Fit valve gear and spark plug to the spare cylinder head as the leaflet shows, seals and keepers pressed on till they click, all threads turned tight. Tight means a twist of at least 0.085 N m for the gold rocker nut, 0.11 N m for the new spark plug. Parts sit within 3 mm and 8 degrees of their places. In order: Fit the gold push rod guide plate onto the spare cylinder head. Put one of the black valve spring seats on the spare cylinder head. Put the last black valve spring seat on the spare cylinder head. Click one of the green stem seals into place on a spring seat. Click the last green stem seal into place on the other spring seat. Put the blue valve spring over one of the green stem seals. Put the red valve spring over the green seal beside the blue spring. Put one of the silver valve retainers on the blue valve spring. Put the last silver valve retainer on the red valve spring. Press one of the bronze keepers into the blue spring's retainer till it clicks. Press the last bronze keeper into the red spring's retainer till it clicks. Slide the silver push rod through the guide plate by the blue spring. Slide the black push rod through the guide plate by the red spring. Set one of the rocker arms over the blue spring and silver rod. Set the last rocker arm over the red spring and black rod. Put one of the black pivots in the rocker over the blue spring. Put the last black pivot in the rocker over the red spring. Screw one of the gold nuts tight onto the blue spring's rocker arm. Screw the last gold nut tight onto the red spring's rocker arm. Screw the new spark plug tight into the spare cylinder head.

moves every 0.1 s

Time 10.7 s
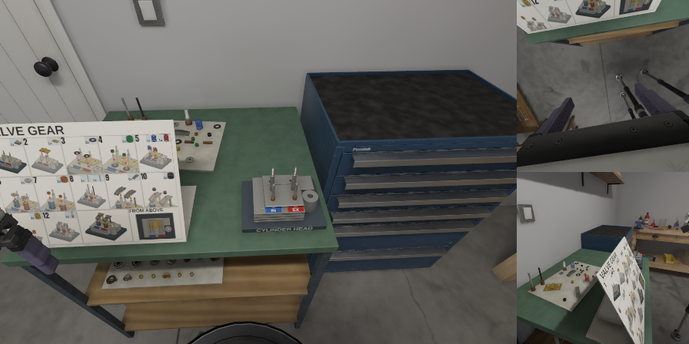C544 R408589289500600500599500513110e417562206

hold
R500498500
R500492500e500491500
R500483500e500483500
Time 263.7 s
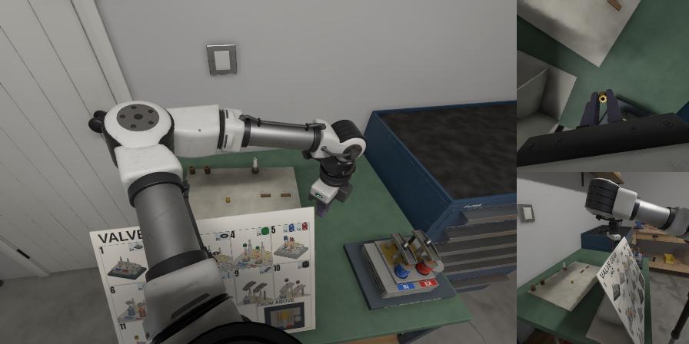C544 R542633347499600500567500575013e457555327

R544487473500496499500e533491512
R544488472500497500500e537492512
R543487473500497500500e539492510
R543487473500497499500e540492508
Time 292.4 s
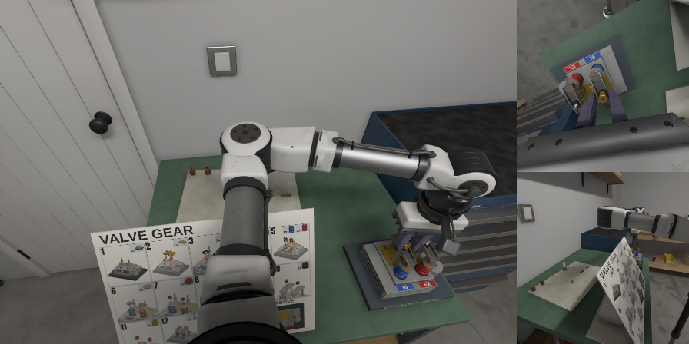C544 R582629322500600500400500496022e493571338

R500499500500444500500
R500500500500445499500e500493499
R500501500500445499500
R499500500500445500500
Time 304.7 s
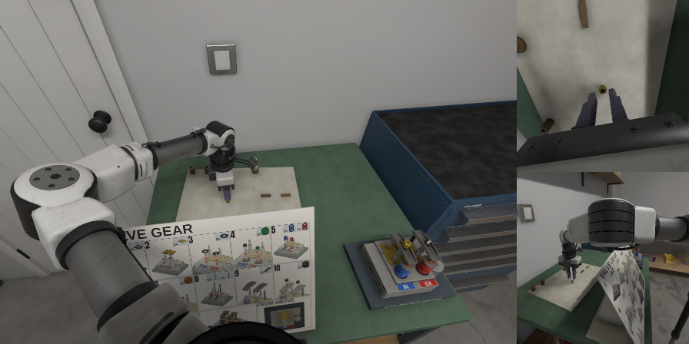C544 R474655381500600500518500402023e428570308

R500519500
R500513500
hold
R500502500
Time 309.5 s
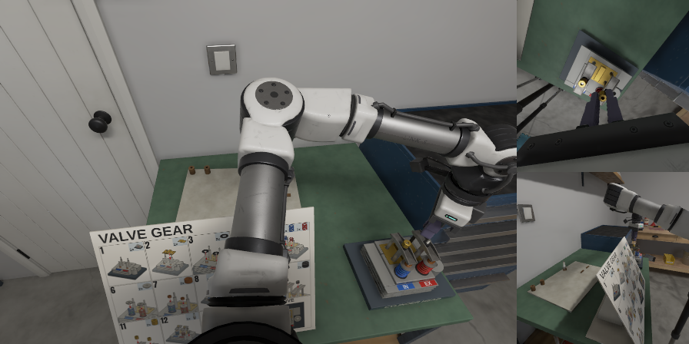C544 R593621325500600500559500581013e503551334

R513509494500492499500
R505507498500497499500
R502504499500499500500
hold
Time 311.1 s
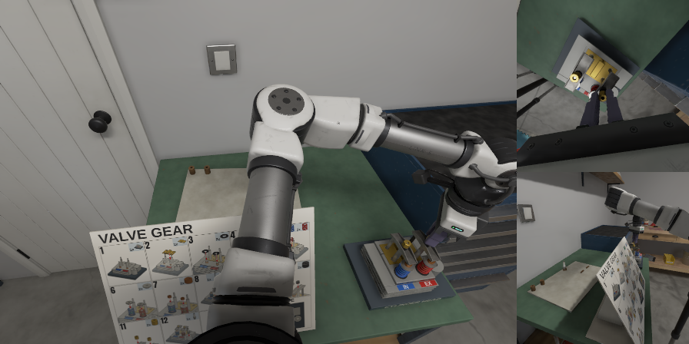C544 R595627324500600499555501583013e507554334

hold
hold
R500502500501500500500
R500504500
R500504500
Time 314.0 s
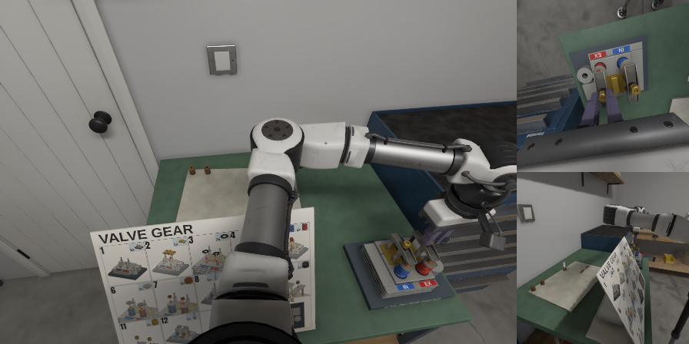C544 R596628324500600500400500495013e507571338

R500503500500554501500e502504500
R500503500500554500500
R500503500500554500500e501503500
R500503500500552501500
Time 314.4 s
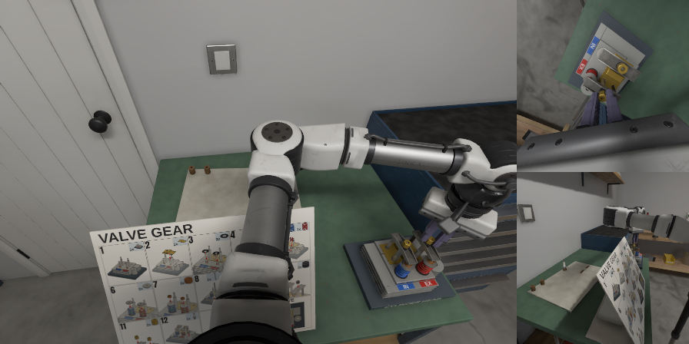C544 R596628324500600500426500568013e507572338

R500503500500545500500
R500503500500535500510e501502500
R500503500500520500509
hold
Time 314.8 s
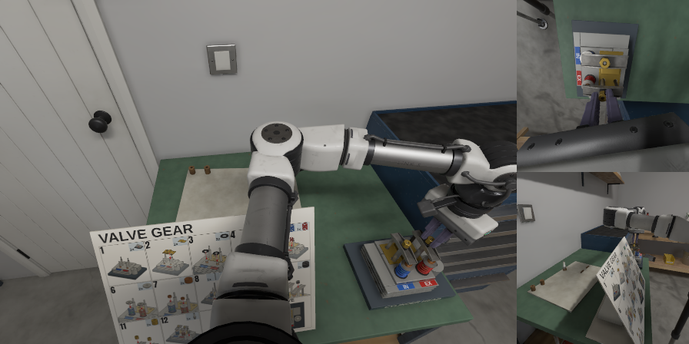C544 R596628324500600500460500591013e507572338

hold
hold
hold
hold
hold
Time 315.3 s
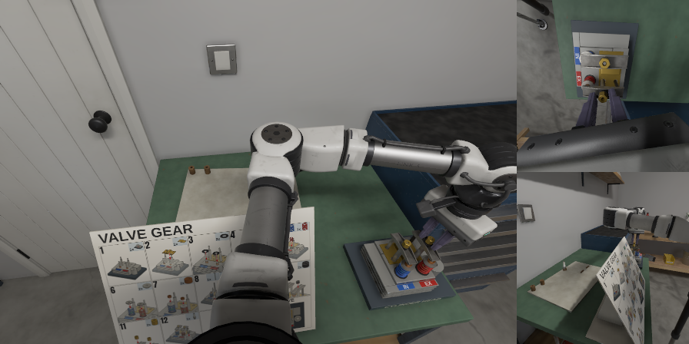C544 R596628324500600500460500592022e507573338

R500500500500484500500
R500500500500467500500
R500499500500455500500e499497500
R500499500500449500500
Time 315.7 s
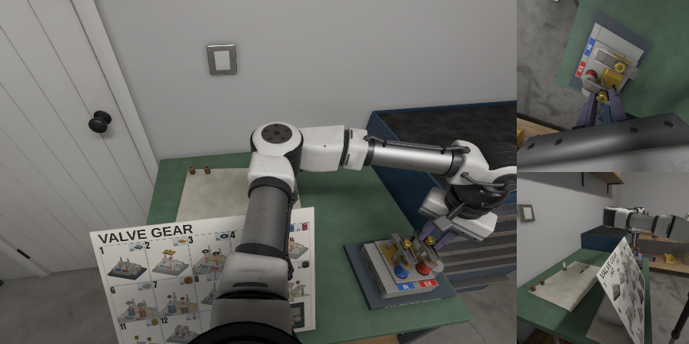C544 R596628324500600500420500560022e507573338

R500500500500446500500e499495500
R500500500500445500500
R500500500500445500500e501492499
R500500500500445500500
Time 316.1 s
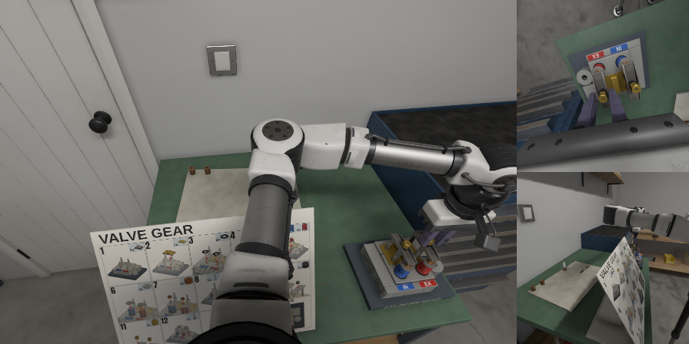C544 R596628324500600500402500483022e507570338

R500499500500445500500
R500499500500445499500e498496500
R500500500500445499500e500491499
R500500500500445500500
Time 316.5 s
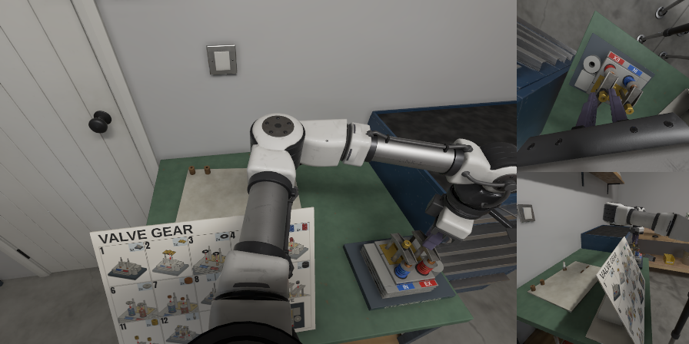C544 R596628324500600500446500416022e506568337

R500500500500445500500e501495499
R500500500500445500500
R500500500500445500500e500493499
R500499500500445499500
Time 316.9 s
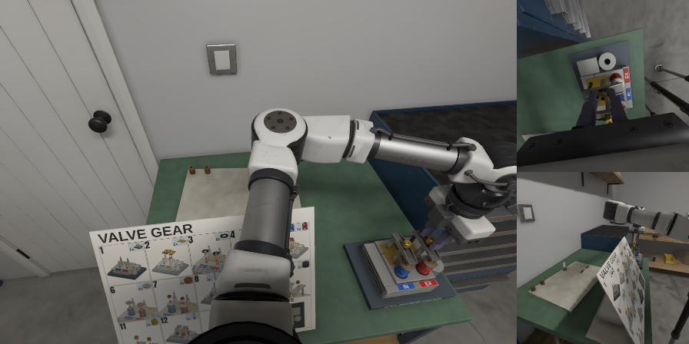C544 R596628324500600501525501403022e507565337

R500499500500445499500e499492499
R500500500499445499500
R500500500499445500500e501490498
R500500500500445500500
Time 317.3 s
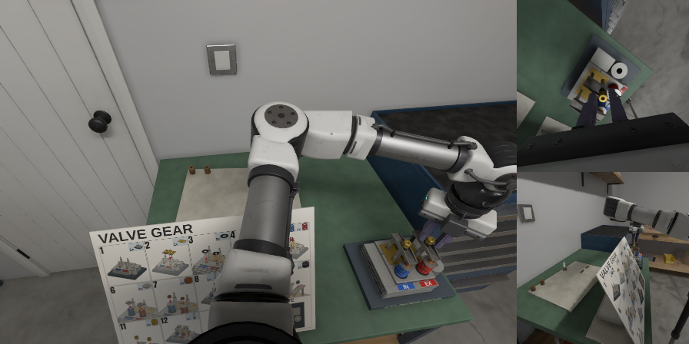C544 R596628324500600500588500453022e507562336

R500499500500445500500
R500500500500445499500e501491498
R500500501500445499500
R500500500500445499500e500491498
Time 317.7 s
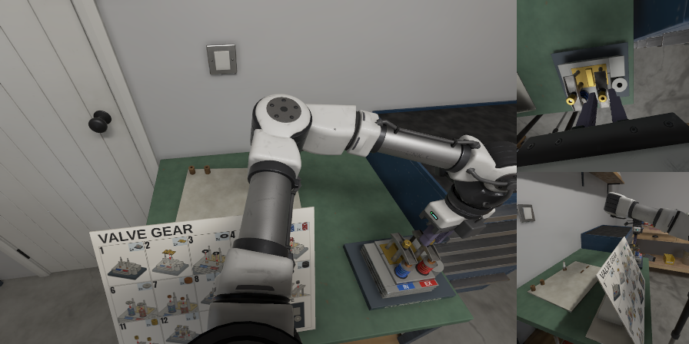C544 R596628324500600500595500533022e507558336

R500499500499445500500e501489497
R500499500499449500500
R500500500500468500500
hold
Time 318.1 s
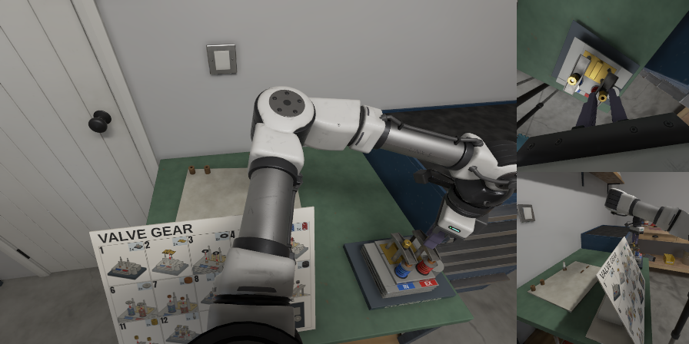C544 R596627324500600500560500580022e507555335

R500500500500498500500
hold
hold
R500500500500501500478
hold
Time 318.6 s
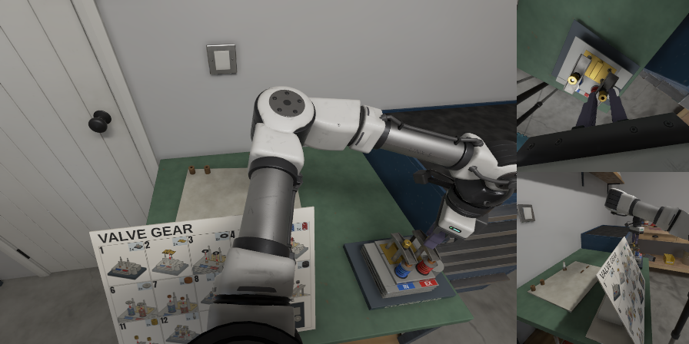C544 R596627324500600500560500580022e507555335

hold
hold
hold
hold
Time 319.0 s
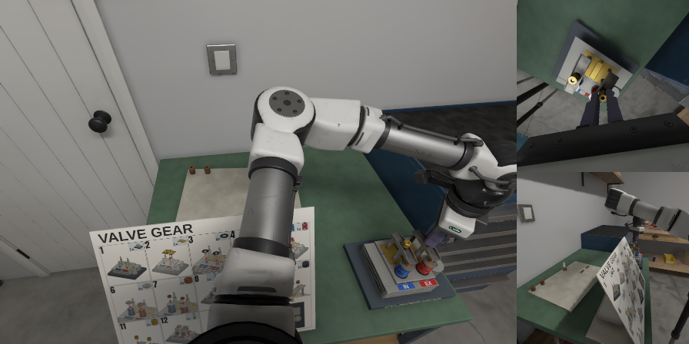C544 R595627324500600500560500580013e507555335

R500500500500502500500
R500500500500515500500e499499500
R500500500500530500500
R500500500500542500500
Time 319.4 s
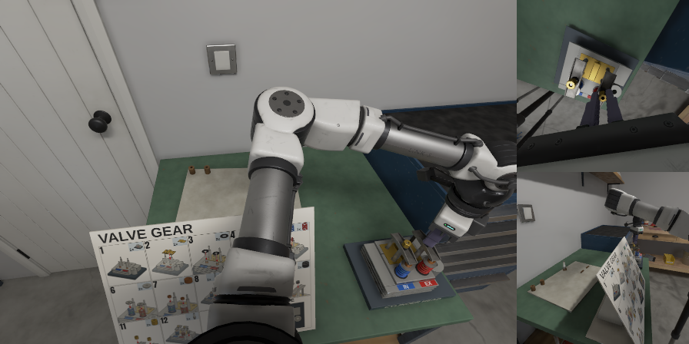C544 R595627324500600500577500564013e507556335

R500500500500549500500e498511503
R500500500500552500500
R500500500500552500500e499508502
R500500500500552500500
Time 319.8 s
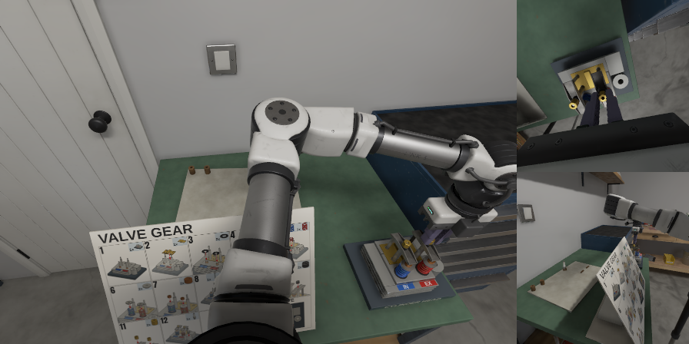C544 R595628324500600500600500494013e507560336

R500500500500553500500e500506501
R500500500500553500500
R500500500501552500500e500506501
R500500500501552500500
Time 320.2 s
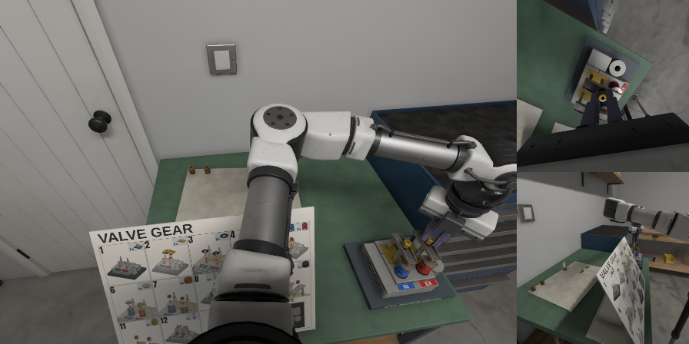C544 R595627324500600500567500425013e506563337

R500500500501553501500e501506501
R500500500500553501500
R500501500500552500500e499505501
R500501500500552500500
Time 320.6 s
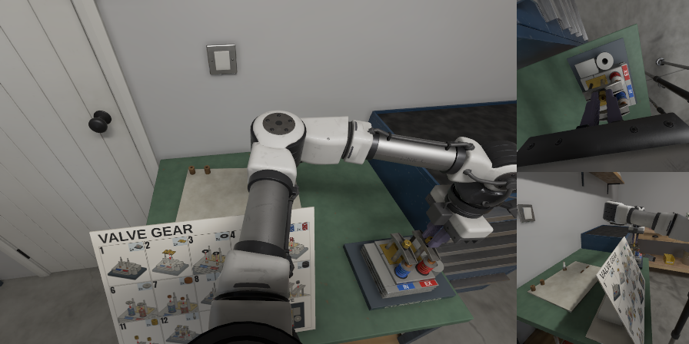C544 R596628324500600500494500400013e506567337

R500501500501553500500e501503500
R500501500501553500500
R500501500500552501500
R500501500500552501500e500506501
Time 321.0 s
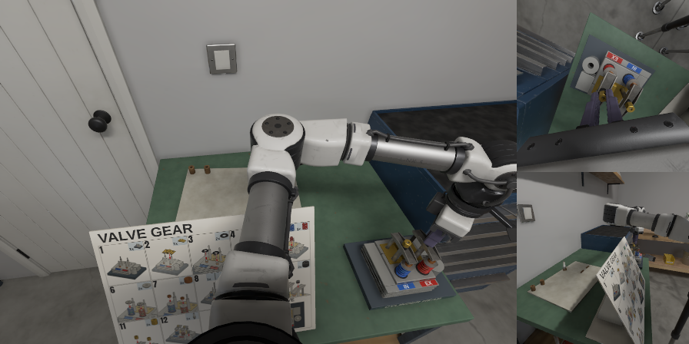C544 R596627324500600500425500434013e507569337

R500501500500553500500
R500501500500553500500e501501500
R500501500500552500500
R500501500500552500500
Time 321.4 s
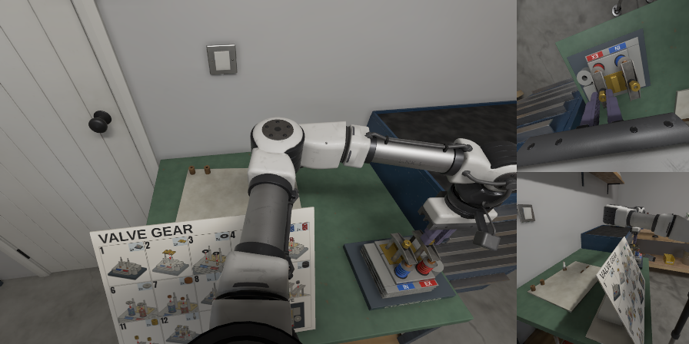C544 R596628324500600500400500506013e507571338

R500501500501553500500e501503500
R500501500501553500500
R500501500500551500500
R500501500500544500500e501501500
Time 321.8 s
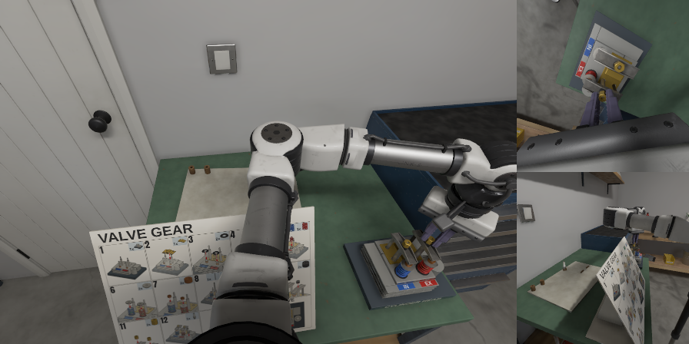C544 R596627324500600500434500575013e507573338

R500501500500534500510
R500501500500519500509
hold
hold
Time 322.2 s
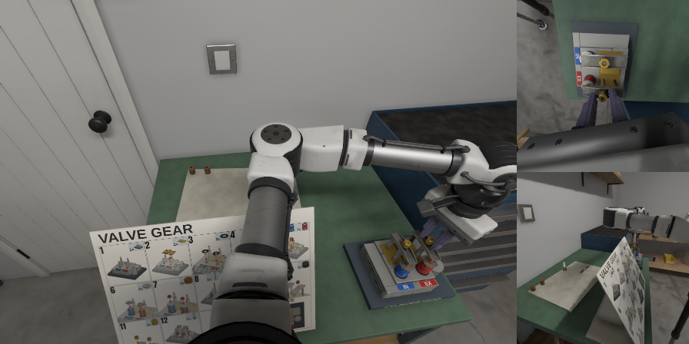C544 R595628324500600500461500592022e506573338

hold
hold
R500499500500497500500
R500500500500484500500
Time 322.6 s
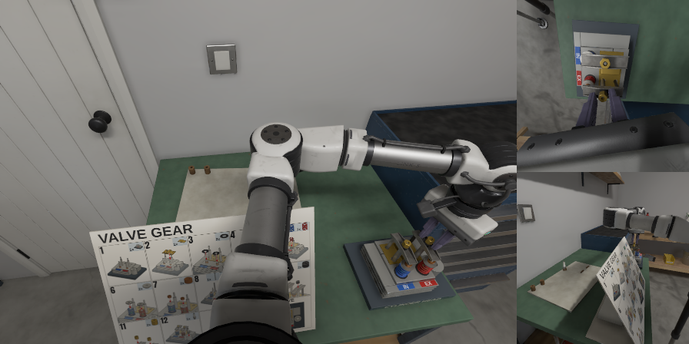C544 R595628324500600500456500590022e506573338

R500500500500469500500
R500500500500456500500e500497500
R500500500500449500500
R500500500500446500500e501493499
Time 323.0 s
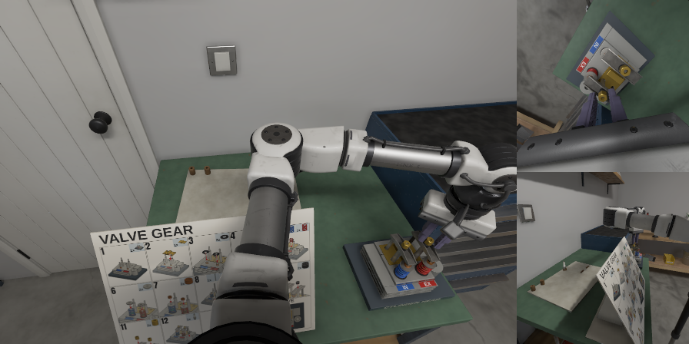C544 R595628324500600500410500543022e507573338

R500500500500445500500
R500499500500445500500e499496500
R500499500500445499500e499495500
R500501500500445500500
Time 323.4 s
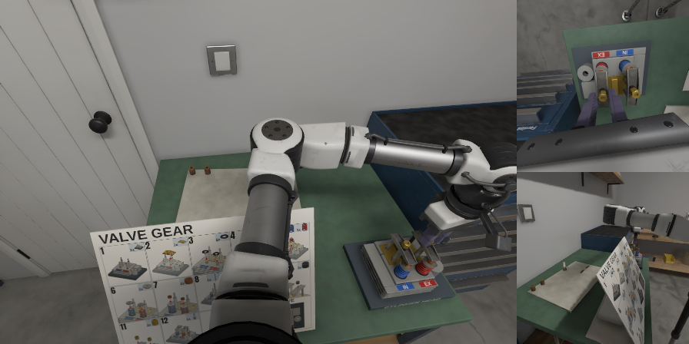C544 R595628324500600500407500463022e506570338

R500501500500445500500e501494499
R500500500500445500500
R500499500500445499500e500493499
R500499500500445499500
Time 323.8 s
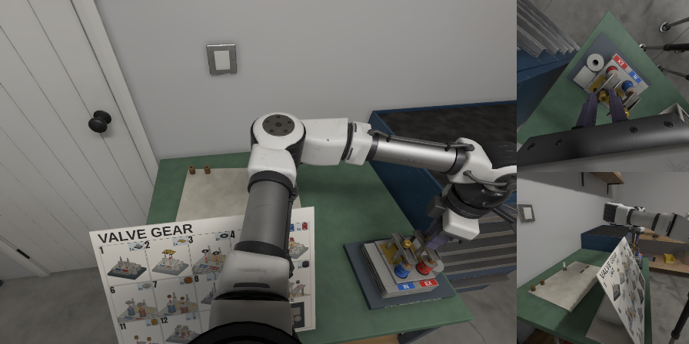C544 R596627324500600501464501407022e507567337

R500500500500445500500e501493499
R500500500499445500500
R500500500500445499500e500493499
R500500500500445499500
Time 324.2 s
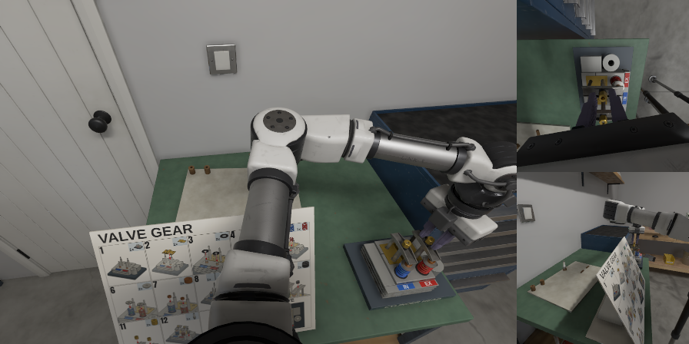C544 R595628324500600501544500410022e507565337

R500500500500445500500e500493499
R500500500499445500500e502490498
R500500500500445500500
R500500500500445499500e499494499
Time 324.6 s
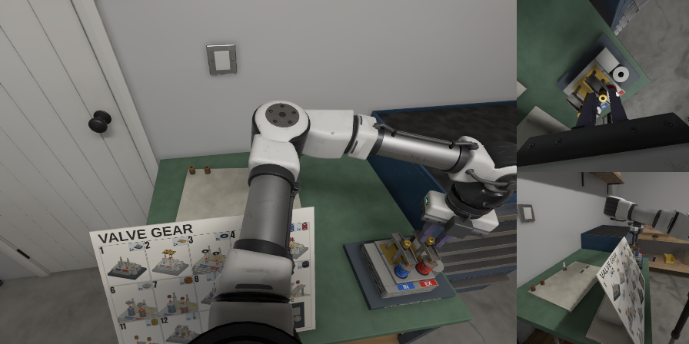C544 R596628324500600500596500472022e507562336

R500500500500445499500e501491498
R500500500500445500500
R500500500500445499500e501491498
R500500500500445499500
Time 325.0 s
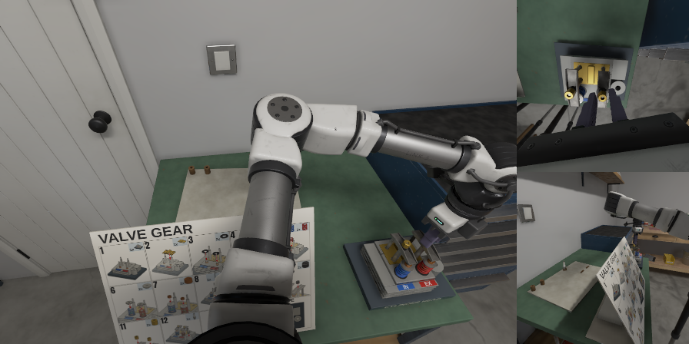C544 R595628324500600501586500551022e507558335

R500499500499449499500e501489497
R500500500499468500500
R500500501500488500500
R500500500
